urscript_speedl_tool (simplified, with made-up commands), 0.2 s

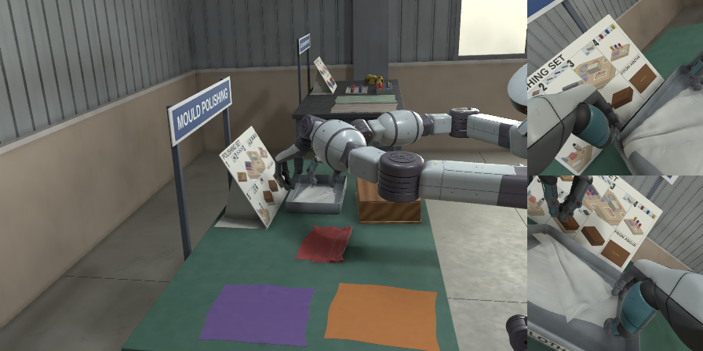R 201 703 2000, -15 99 4, -96 -16 22, 51, tips 21 21 153, 30 93 155, 6 92 155. L 62 631 1790, 0 100 0, 84 0 -54, 0, tips 20 -51 152, 30 -66 155, 6 -64 154. Base. Camera 733, -2 31 95, 100 6 0

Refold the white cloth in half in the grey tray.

right: speedl(in_tool([0.000, 0.002, -0.021, 0.07, 0.00, -0.02]), a=5)
right: rq_move(138)
right: set_thumb([0.003, 0.000, 0.005])
right: set_index([0.000, 0.000, 0.000])
right: set_middle([0.000, 0.000, 0.000])
left: speedl(in_tool([0.034, 0.050, 0.011, 0.00, 0.00, -0.28]), a=5)
left: rq_move(179)
left: set_thumb([0.000, 0.121, 0.000])
left: set_index([0.005, -0.108, 0.001])
left: set_middle([0.000, -0.099, 0.001])
set_base([0.000, 0.000, 0.00])
